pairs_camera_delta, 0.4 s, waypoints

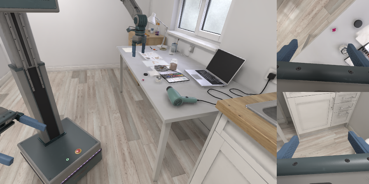R -297 131 383, 89 43 15, -4 40 -91, 110. L 2 -276 1022, -6 85 52, 54 -41 74, 110. Camera 528, 6 -85 -52

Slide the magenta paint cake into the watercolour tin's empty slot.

R: position x=+0 y=+0 z=+0 rotation rx=+0.0 ry=+0.0 rz=-0.1 | L: position x=+0 y=+0 z=+0 rotation rx=+2.5 ry=-36.8 rz=-22.2 grip=-72
